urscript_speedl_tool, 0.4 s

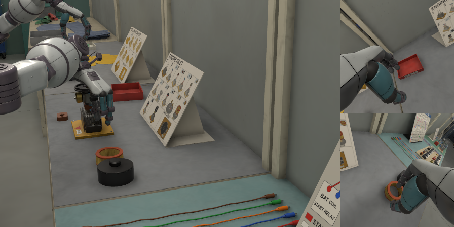R -246 490 1455, 1 100 0, 65 0 -76, 25, tips 21 27 153, 22 90 155, 9 54 93. L -460 313 2150, 0 100 0, -95 0 -31, 70, tips 21 -13 153, 34 -103 155, 9 -103 154. Base. Camera 628, -1 31 95, 100 3 0

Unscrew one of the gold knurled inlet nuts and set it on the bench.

speedl(in_tool([0.011, -0.025, -0.019, 0.00, 0.01, 0.45]), a=5) # right
rq_move(227) # right
set_thumb([0.001, 0.009, -0.001]) # right
set_index([0.002, -0.013, -0.001]) # right
set_middle([0.000, 0.000, 0.000]) # right
speedl(in_tool([0.000, 0.000, 0.000, 0.00, 0.00, 0.00]), a=5) # left
rq_move(104) # left
set_thumb([0.000, 0.000, 0.000]) # left
set_index([0.000, 0.000, 0.000]) # left
set_middle([0.000, 0.000, 0.000]) # left
set_base([0.000, 0.000, 0.000])
